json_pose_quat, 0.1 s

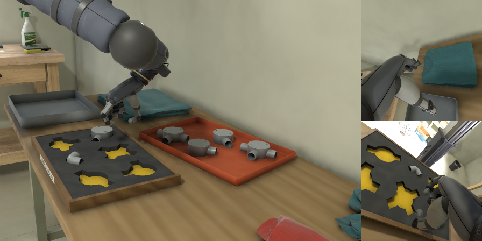R 294 -351 88, 0 1 -100, -80 59 1, 23, tips 17 21 107, 16 73 108, 6 44 74, -10 40 66, -22 39 59. L 541 -95 337, 0 0 -100, -100 0 0, 96, tips 15 12 123, 21 -106 124, 4 -106 125, -13 -107 122, -28 -104 102. Base. Camera -498 -926 433, 85 42 -32, 45 -89 4
{"right": {"position": [0.294, -0.351, 0.088], "rotation": [0.000, 0.450, -0.893, -0.003], "gripper": 0.023, "thumb": [0.017, 0.021, 0.107], "index": [0.016, 0.073, 0.108], "middle": [0.006, 0.044, 0.074], "ring": [-0.010, 0.040, 0.066], "little": [-0.022, 0.039, 0.059]}, "left": {"position": [0.541, -0.095, 0.337], "rotation": [0.001, -0.707, 0.707, 0.000], "gripper": 0.096, "thumb": [0.015, 0.012, 0.123], "index": [0.021, -0.106, 0.124], "middle": [0.004, -0.106, 0.125], "ring": [-0.013, -0.107, 0.122], "little": [-0.028, -0.104, 0.102]}, "base": [0.000, 0.000, 0.000]}

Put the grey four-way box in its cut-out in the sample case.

{"right": {"position": [0.346, -0.372, 0.086], "rotation": [-0.002, 0.431, -0.902, 0.001], "thumb": [0.016, 0.020, 0.106], "index": [0.016, 0.074, 0.108]}}
